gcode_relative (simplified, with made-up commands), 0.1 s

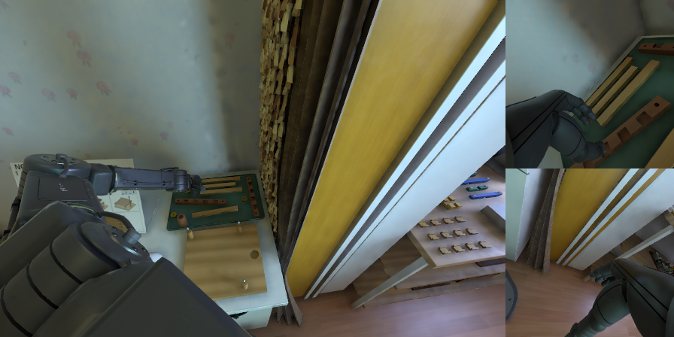R 222 -259 630, -9 -3 -100, 95 29 -10, 81, tips 13 -10 103, 18 89 104, 3 90 105, -11 90 102, -24 88 86. L 414 543 832, 0 0 -100, -82 -57 0, 32, tips 13 -17 104, 19 -62 105, 6 -62 105, -8 -34 56, -17 -33 50. Base. Head 35 45. Camera 118 49 1493, 58 41 -70, 58 -81 0

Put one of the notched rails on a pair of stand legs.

T2 G91 G1 X0.0 Y0.0 Z0.0 A0.0 B0.0 C0.0 S32.2
